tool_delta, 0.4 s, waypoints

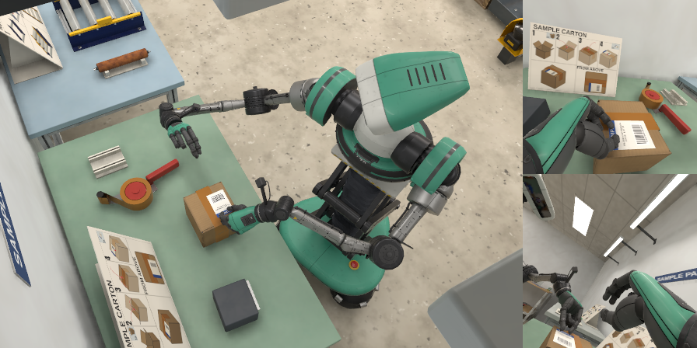R -150 1341 880, 47 31 -82, 12 -95 -29, 14, tips 15 32 124, 24 61 125, 6 61 125, -10 40 66, -21 39 59. L -48 1440 718, -46 70 54, 77 1 64, 5, tips 16 -32 123, 16 -60 125, 6 -43 73, -10 -40 65, -22 -39 59. Base. Camera 1577, 4 86 51, 100 -5 0

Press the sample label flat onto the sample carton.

R500500500500500500499t500501500i500500500m500500500r500500500l500500499 L509501499500500500507t498504501i499494501m500500501r499500501l500500500
